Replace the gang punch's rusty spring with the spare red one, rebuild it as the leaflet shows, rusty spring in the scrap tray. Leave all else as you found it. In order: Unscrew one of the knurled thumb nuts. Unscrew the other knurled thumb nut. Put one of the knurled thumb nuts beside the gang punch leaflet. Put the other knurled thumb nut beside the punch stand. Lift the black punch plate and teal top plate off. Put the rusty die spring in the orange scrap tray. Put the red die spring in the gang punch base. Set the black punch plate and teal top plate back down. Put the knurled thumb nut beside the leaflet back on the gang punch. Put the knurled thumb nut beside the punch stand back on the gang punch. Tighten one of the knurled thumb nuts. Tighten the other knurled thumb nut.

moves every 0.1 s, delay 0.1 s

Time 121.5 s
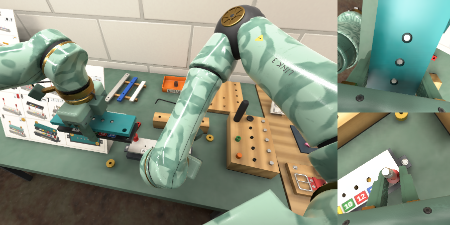C549 R513619308530581551586500450019e533532327 L451593314500600500518500598058e395532267 E478549

R500500500500500500523
hold
R500496499 L501497499
R500487499
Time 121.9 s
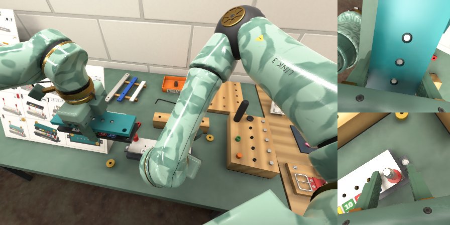C549 R513619308530581551586500450042e533532327 L451593313500600500518500598058e395532267 E478549

R501479501500499501500
R503475505498497500500
R506478511493493499500 L504496499
R510489522486487499500 L514496500
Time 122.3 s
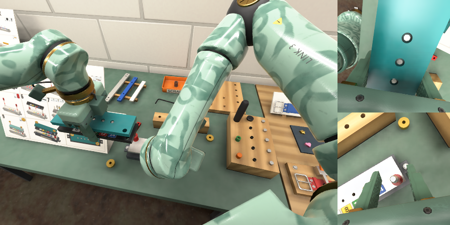C549 R514609311528583549589497454042e542524328 L451593313500600500518500598058e395532268 E478549

R515500531481482500500 L526496501
R521505535479477501500e600538495 L538496501
R527506534478472502500e597540481 L545496501
R534507527478470504500e586530469 L548496500
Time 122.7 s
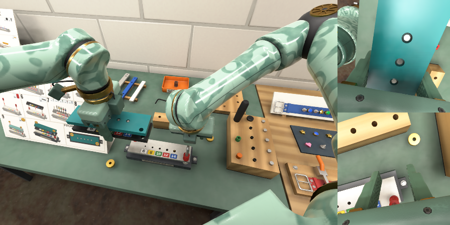C549 R521610323517594530598487482042e571533328 L463593314500600500518501598058e402532272 E478549

R535507518479470506500 L548496500
R532511510483473507500 L548498501
R526515506487479507500 L543502501
R516517503492487504500 L532508500
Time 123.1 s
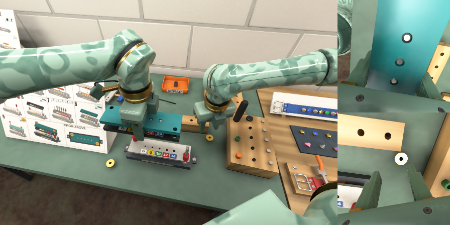C549 R535615331503600505597496526042e601543316 L484594315500600500518500598058e418533281 E478549

R506515501498494502500 L519514500
R500508499 L507516500
R499502499500500500500 L502513499
L500505499
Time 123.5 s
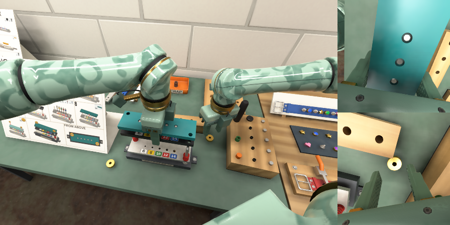C549 R537620331500600501594500534042e606546312 L492601315500600500518500598058e427537283 E478549

L500499499
hold
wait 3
L500498499
L500500499
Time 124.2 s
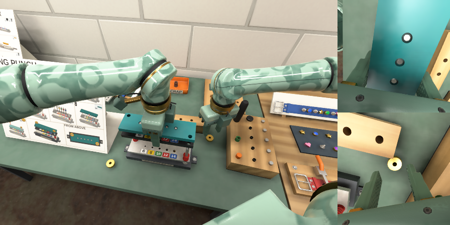C549 R537620331500600500594500534042e605546312 L492602315500600500518500598058e427539283 E478549

L500502499
L500502499
L500501499
L500501499
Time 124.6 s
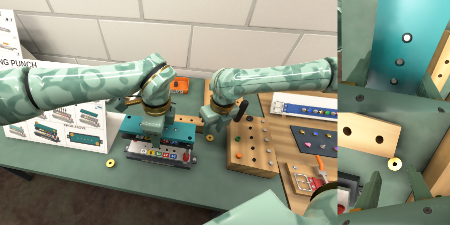C549 R537620331500600500594500534042e605546312 L492604315500600500518500598058e427540283 E478549

L500502499
L500502499
L500502500
L500501500
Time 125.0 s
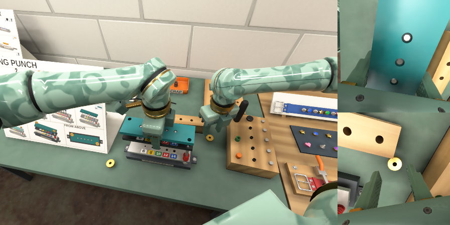C549 R537620331500600500594500534042e605546312 L492606315500600500518500598058e427542283 E478549

L500500499
hold
hold
hold
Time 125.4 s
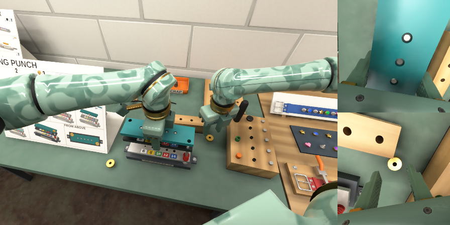C549 R537620331500600500594500534042e605546312 L492608315500600500518500598058e427543283 E478549

L500501499
L500507499
L500511499
L500510499
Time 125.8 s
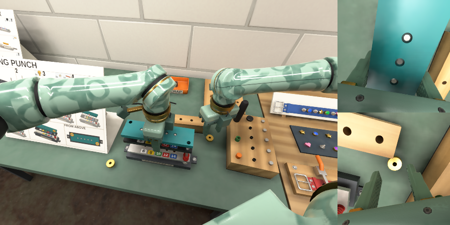C549 R537620331500600500594500534042e605546312 L491611315500600500518500598058e427544283 E478549

L500508499
L500506499
L500505499
L500503499
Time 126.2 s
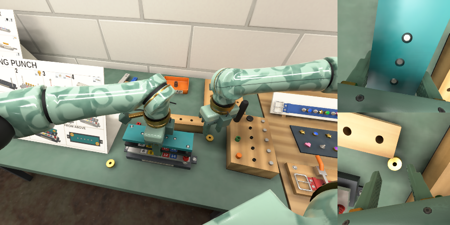C549 R537620331500600500594500534042e605546312 L491616315500600500518500598058e428547283 E478549

L501503499
L501503499
hold
L500500499
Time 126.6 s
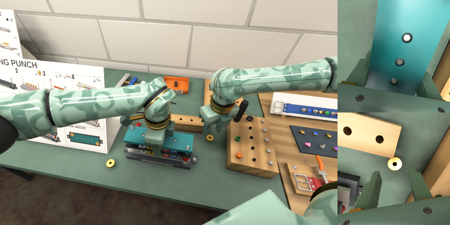C549 R537620331500600500594500534042e605546312 L492618315500600500518500598058e428549283 E478549

hold
hold
L500497499
hold
hold
hold
L500496499
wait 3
L500499499500500500520
hold
hold
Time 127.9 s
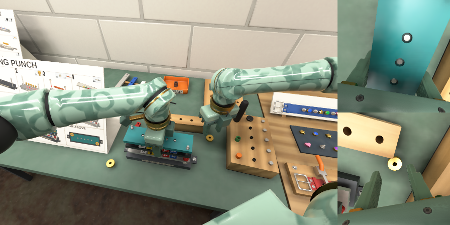C549 R537620331500600500594500534042e605546312 L491618315500600500518500598058e428549283 E478549

hold
hold
hold
hold
L500500500
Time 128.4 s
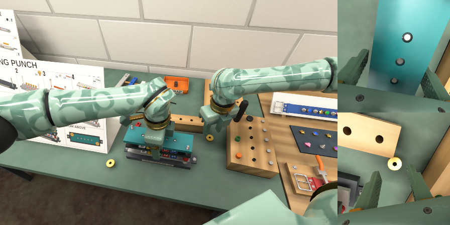C549 R537620331500600500594500534042e605546312 L491618315500600500518500598078e428549283 E478549

L500498500
L500489500
L500479500
L500469499
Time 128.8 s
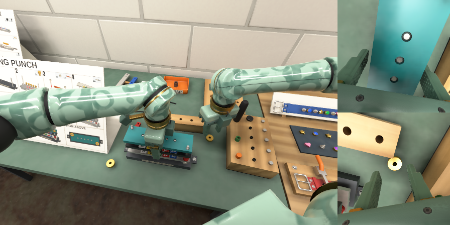C549 R537620331500600500594500534042e605546312 L491616315500600500518500598078e428547283 E478549

L497464498500499500464
L488468497500498500500
L476478494500496500500
R500499499 L460489490500493500500
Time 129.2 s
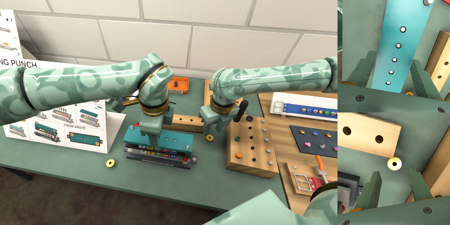C549 R537620331500600500594500534042e605546312 L488601314500600500516500599042e421538282 E478549

L447497487500490500500
L441500486499489500500
L440502485499489500500
L448511487500491501500
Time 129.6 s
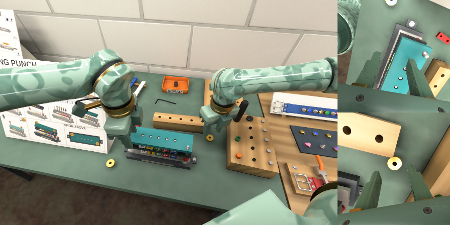C549 R537620331500600500594500534042e606546312 L469600310501600500504500600042e405537275 E478549

L459522490500493501500
L475536494499495500500
L487544497
L495537498500499501500
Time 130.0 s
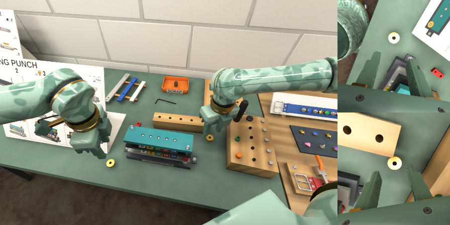C549 R537620331500600500594500534042e606546312 L451609305501600500493500600042e391543265 E478549

L499525499
L500511499
L500503499
hold
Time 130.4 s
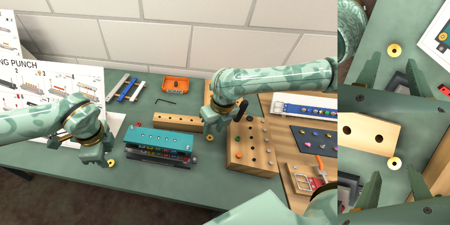C549 R537620331500600500594500534042e605546312 L450621305500600500492500600042e391549265 E478549

hold
R500507500 L500507500
R501514500 L500514500
R501518500 L500518500
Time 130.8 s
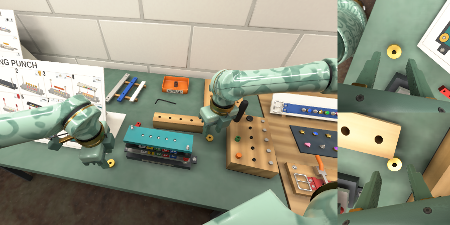C549 R537622332500600500594500534042e605546313 L450623305500600500492500600042e392550265 E478549

R500520500 L500520500
R500518500 L500518500
R500513500 L500514499
R500507500 L500507499
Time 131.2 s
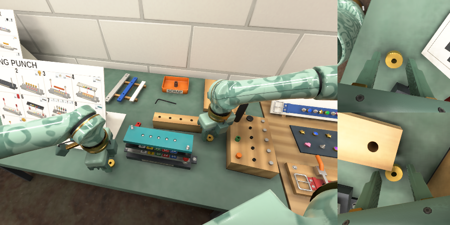C549 R538630332500600500594500534042e604549313 L450631305500600500492500600042e393555265 E478549

hold
hold
R500499499500500500460 L500499500500500500460
R500499499500500500460 L500499500500500500460
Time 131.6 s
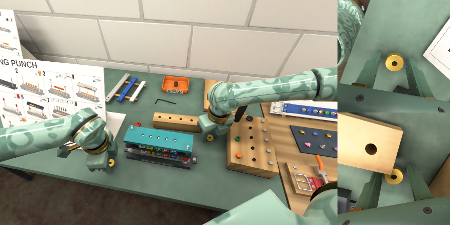C549 R538631332500600500594500534033e603550313 L450632305500600500492500600030e393556264 E478549

R500499500500500500467 L500500500500500500470
hold
hold
hold
R500488500 L500488499
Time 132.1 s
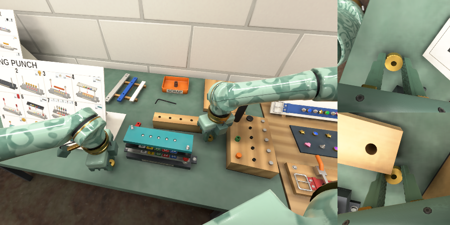C549 R538631332500600500594500534025e603550313 L450632305500600500492500600026e393556264 E478549

R500474500 L500474499
R500458499 L500458499
R498447497 L501445500500502500500
R492445492 L505441504499510500500
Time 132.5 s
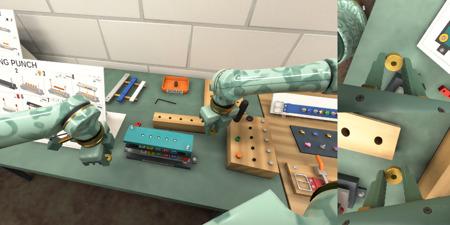C549 R537618332499600501594500534025e606546312 L450619305500600501492499600026e391550264 E478549

R485452484499501500500 L510445509499522500500
R473466473499503500500e483481514 L517458516500537500500
R463480464499505499500 L523474521500549500500
R459490460499505499500 L525487524500554500500
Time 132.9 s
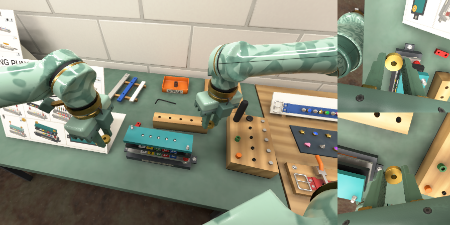C549 R529600323499600501595500531025e603538314 L455598310500600500534500594026e394535268 E478549

R461496461499505500500 L525495524500555500500
R469499468500504500500 L525499523500554500500
R479500478 L523501521501551500500
R489500489499501501500 L516506515501537500500
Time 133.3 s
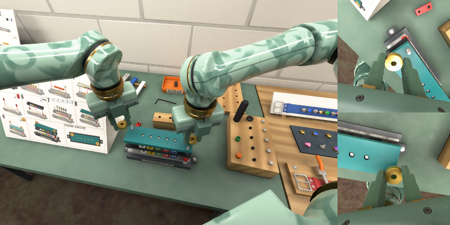C549 R513599308500600501597499524025e583533325 L467596322500600499595501532026e411529277 E478549

R497499496 L509510509501521500500
L504508504501509499500
hold
L500499499500500500500
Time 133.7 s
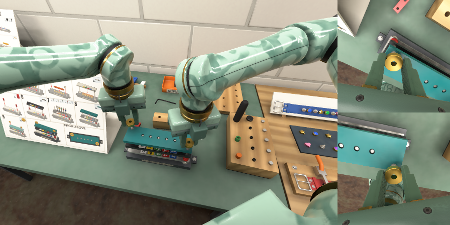C549 R512598307500600500597500524025e582533326 L469599324501600500599499513026e414530279 E478549

L500499499
hold
R500500500 L500500500
R500503500 L500502500
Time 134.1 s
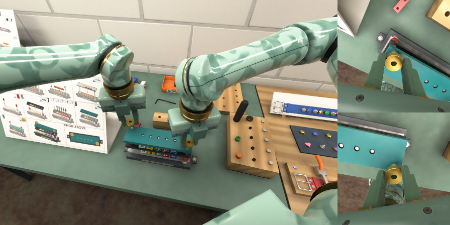C549 R512599307500600500597500524025e582533326 L469599324500600500599500513026e414530279 E478549

R500505500 L500505500
R500506500 L500506500
R500506499 L500505499
R500506499 L500505499
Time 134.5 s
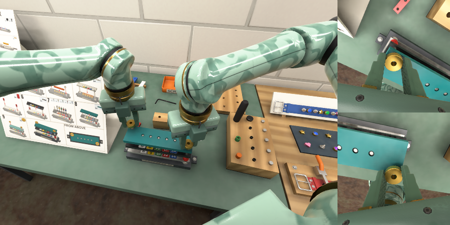C549 R512601307500600500597500524025e582535326 L469602324500600500599500513026e415532279 E478549

R501505499 L500505499
hold
R500501500
hold
hold
